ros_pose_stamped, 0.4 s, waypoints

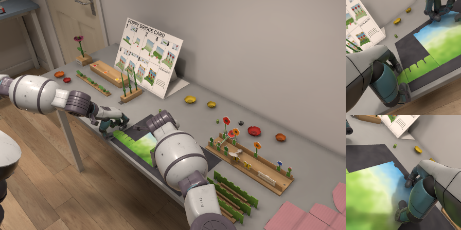R 750 233 1, 2 2 -100, 75 66 2, 25, tips 24 27 133, 25 90 135, 9 55 93. L 587 423 0, 0 0 -100, -97 -24 0, 16, tips 24 -34 133, 25 -87 135, 9 -55 82. Base. Camera 322 -577 922, 37 67 -64, 85 -52 -4
right_pose: {position: {x: 0.7502, y: 0.2327, z: 0.0008}, orientation: {x: 0.412, y: 0.911, z: 0.011, w: 0.004}}
right_gripper: {position: 0.0250}
right_thumb: {thumb_x: 0.0244, thumb_y: 0.0267, thumb_z: 0.1331}
right_index: {index_x: 0.0248, index_y: 0.0895, index_z: 0.1346}
right_middle: {middle_x: 0.0089, middle_y: 0.0547, middle_z: 0.0928}
left_pose: {position: {x: 0.5871, y: 0.4235, z: 0.0004}, orientation: {x: -0.786, y: 0.618, z: -0.001, w: 0.001}}
left_gripper: {position: 0.0164}
left_thumb: {thumb_x: 0.0242, thumb_y: -0.0342, thumb_z: 0.1327}
left_index: {index_x: 0.0251, index_y: -0.0871, index_z: 0.1347}
left_middle: {middle_x: 0.0087, middle_y: -0.0548, middle_z: 0.0824}
base: {forward: 0.0000, left: 0.0000, turn_left: 0.000}

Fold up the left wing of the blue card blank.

right_pose: {position: {x: 0.7502, y: 0.2327, z: -0.0029}, orientation: {x: 0.412, y: 0.911, z: 0.011, w: 0.004}}
right_gripper: {position: 0.0256}
right_thumb: {thumb_x: 0.0234, thumb_y: 0.0267, thumb_z: 0.1332}
right_index: {index_x: 0.0247, index_y: 0.0893, index_z: 0.1354}
right_middle: {middle_x: 0.0089, middle_y: 0.0547, middle_z: 0.0930}
left_pose: {position: {x: 0.5913, y: 0.4209, z: 0.0204}, orientation: {x: -0.786, y: 0.619, z: 0.001, w: 0.000}}
left_gripper: {position: 0.0013}
left_thumb: {thumb_x: 0.0240, thumb_y: -0.0371, thumb_z: 0.1317}
left_index: {index_x: 0.0251, index_y: -0.0847, index_z: 0.1340}
left_middle: {middle_x: 0.0083, middle_y: -0.0549, middle_z: 0.0834}
base: {forward: 0.0004, left: 0.0000, turn_left: 0.000}
